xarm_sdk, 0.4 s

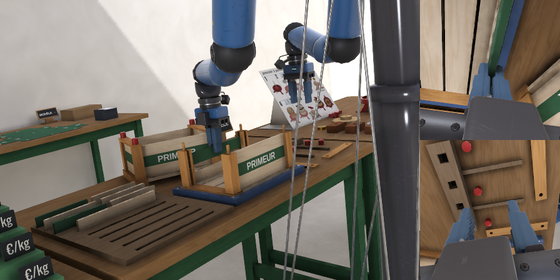R 418 -438 169, 0 0 -100, -100 -2 0, 46. L 474 -48 90, 0 0 -100, 100 1 0, 7. Base. Camera -489 939 383, 69 -70 -19, -72 -68 -13
right.set_servo_cartesian([418.1, -438.3, 168.6, 180.0, 0.1, -88.7])
right.set_gripper_position(416)
left.set_servo_cartesian([473.7, -47.8, 89.7, 179.9, -0.1, 90.8])
left.set_gripper_position(61)
base.move(0.0, 0.0, 0.0)

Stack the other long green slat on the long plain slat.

right.set_servo_cartesian([418.1, -438.2, 168.7, 180.0, 0.1, -88.8])
left.set_servo_cartesian([474.1, -48.1, 69.6, 179.8, 0.0, 90.8])
left.set_gripper_position(0)
